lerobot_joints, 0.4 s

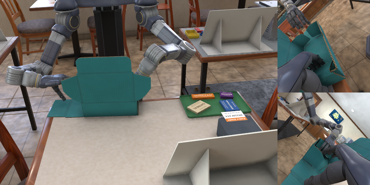R joints 42 48 -34 68 100 -104 -81, 495 -182 819, 6 54 -84, -10 84 54, 96, tips 38 1 125, 22 112 121, 4 112 125, -13 109 121, -28 104 102. L joints 32 64 -65 77 85 -85 -53, 511 87 774, 1 5 -100, 0 100 5, 54, tips 15 -13 125, 22 -81 126, 4 -82 125, -13 -82 122, -27 -84 109. Torso joints 410. Base. Camera 1588 30 1428, -86 7 -50, 10 99 -4
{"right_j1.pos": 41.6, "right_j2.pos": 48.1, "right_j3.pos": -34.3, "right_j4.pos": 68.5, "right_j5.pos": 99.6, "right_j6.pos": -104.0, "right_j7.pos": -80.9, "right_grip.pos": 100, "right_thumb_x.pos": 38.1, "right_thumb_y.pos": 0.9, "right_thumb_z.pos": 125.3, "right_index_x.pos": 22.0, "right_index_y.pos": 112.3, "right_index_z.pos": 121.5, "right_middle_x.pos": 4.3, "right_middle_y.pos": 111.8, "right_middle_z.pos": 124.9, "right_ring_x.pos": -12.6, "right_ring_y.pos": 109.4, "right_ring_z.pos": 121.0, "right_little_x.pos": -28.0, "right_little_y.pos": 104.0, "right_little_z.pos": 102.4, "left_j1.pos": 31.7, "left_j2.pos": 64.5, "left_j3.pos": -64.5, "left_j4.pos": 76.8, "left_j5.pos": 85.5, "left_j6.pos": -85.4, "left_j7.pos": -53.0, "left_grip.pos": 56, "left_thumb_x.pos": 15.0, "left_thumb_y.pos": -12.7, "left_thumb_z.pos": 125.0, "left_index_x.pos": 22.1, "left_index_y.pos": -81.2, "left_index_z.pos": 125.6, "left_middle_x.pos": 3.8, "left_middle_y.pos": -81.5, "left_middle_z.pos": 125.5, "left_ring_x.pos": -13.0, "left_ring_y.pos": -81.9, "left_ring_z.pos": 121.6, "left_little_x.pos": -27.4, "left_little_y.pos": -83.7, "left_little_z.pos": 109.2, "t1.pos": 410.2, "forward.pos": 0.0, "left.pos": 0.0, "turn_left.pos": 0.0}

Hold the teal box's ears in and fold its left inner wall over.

{"right_j1.pos": 41.5, "right_j2.pos": 48.3, "right_j3.pos": -34.3, "right_j4.pos": 68.2, "right_j5.pos": 99.7, "right_j6.pos": -104.1, "right_j7.pos": -80.9, "right_grip.pos": 29, "right_thumb_x.pos": 56.8, "right_thumb_y.pos": 103.8, "right_thumb_z.pos": 74.3, "right_index_x.pos": 26.6, "right_index_y.pos": 141.9, "right_index_z.pos": 99.4, "right_middle_x.pos": 4.2, "right_middle_y.pos": 152.6, "right_middle_z.pos": 103.1, "right_ring_x.pos": -17.0, "right_ring_y.pos": 140.4, "right_ring_z.pos": 102.3, "right_little_x.pos": -38.9, "right_little_y.pos": 120.7, "right_little_z.pos": 88.1, "left_j1.pos": 31.3, "left_j2.pos": 64.0, "left_j3.pos": -65.7, "left_j4.pos": 76.5, "left_j5.pos": 84.4, "left_j6.pos": -85.2, "left_j7.pos": -53.0, "left_grip.pos": 60, "left_thumb_x.pos": 15.0, "left_thumb_y.pos": -14.0, "left_thumb_z.pos": 125.2, "left_index_x.pos": 22.6, "left_index_y.pos": -90.0, "left_index_z.pos": 125.9, "left_middle_x.pos": 3.3, "left_middle_y.pos": -82.6, "left_middle_z.pos": 125.8, "left_ring_x.pos": -12.9, "left_ring_y.pos": -81.1, "left_ring_z.pos": 121.6, "left_little_x.pos": -27.6, "left_little_y.pos": -83.4, "left_little_z.pos": 109.2, "t1.pos": 409.4, "forward.pos": 0.1, "left.pos": 0.0, "turn_left.pos": 0.0}
